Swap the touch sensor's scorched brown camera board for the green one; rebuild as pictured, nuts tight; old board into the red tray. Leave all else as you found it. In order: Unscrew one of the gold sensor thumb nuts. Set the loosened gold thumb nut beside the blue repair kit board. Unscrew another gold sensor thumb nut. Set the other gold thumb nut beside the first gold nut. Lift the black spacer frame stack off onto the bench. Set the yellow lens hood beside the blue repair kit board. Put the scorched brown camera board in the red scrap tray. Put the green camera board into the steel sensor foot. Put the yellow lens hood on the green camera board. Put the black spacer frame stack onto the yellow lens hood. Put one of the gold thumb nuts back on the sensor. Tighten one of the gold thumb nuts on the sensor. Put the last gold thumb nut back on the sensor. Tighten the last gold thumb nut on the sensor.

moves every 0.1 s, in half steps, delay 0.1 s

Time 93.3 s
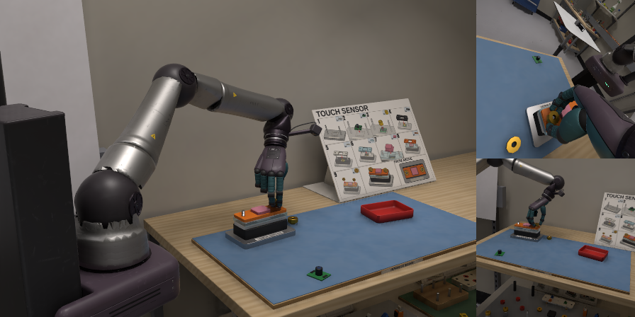C515 R523619582500600500488500401023t515527624i524566625m506565625r490541565l478539559e460539554

R498496496501374498500t500512497i499493499m500495498r500500497l501500497
R500496497500370500500t501516496i499491498m500493497
R500496497498368499500t501516495m500492497r500500497
R501496496498368499500t501518494i499492497m500492496r500500497l501500498
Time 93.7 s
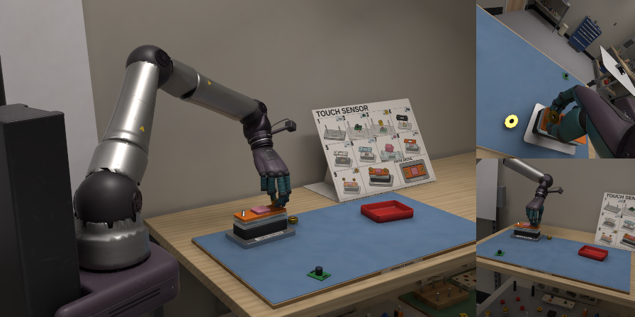C515 R523619582499600500557501418020t516529624i523564625m506564625r490541563l479540557e447526547

R498496496501368498500l500500498
R500496494501368498500r500500497l500500498
R500496494501368498500r500500497l500500498
R500496494501372498500
